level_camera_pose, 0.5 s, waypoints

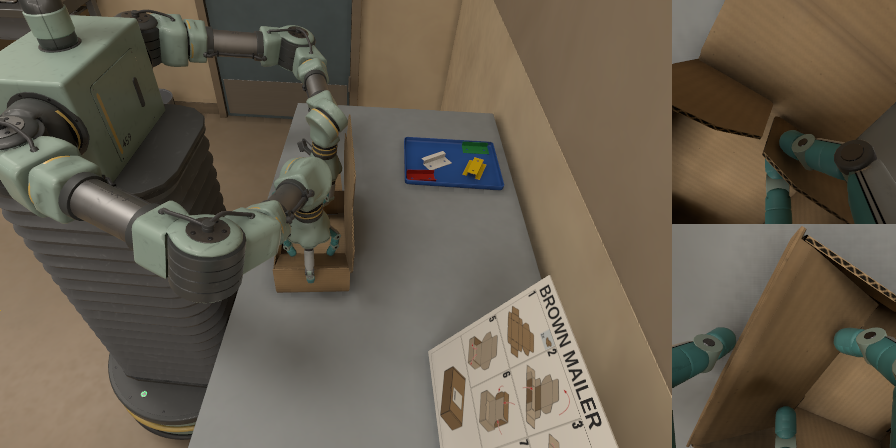R -54 733 603, 0 100 2, -2 -2 100, 81, tips 0 -48 146, 41 26 147, -42 26 147. L -40 749 820, -9 100 -1, 39 4 92, 70, tips 0 5 145, 99 -59 124, -3 -8 146. Base. Camera 802, 0 72 70, 100 0 0
R486683401500600502498498600081t500500500i500500500m500500500 L490687455491600499539504592070t500500500i500500500m500500500 B500500500

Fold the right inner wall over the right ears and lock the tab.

R486687401500600500498500600079i500498500m501498500 L490688455493600500539503592068t500486491i496501504m508511494
